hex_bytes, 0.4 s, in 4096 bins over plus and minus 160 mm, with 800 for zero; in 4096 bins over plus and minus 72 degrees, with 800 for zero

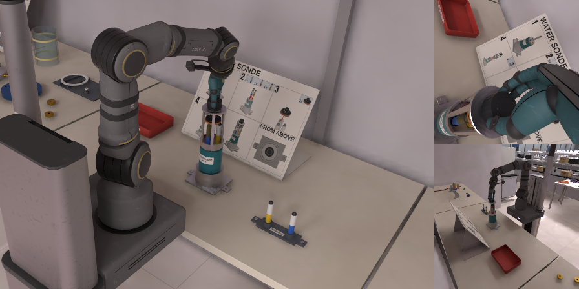R 35 614 1208, 0 99 -12, 5 12 99, 31, tips 13 19 104, 21 62 105, 5 63 105. Base. Camera 889, 4 53 85, 100 -7 0

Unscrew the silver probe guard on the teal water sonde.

7F88047F97FA7682F2C977EA75A86580B85C81C80A85781D800800800
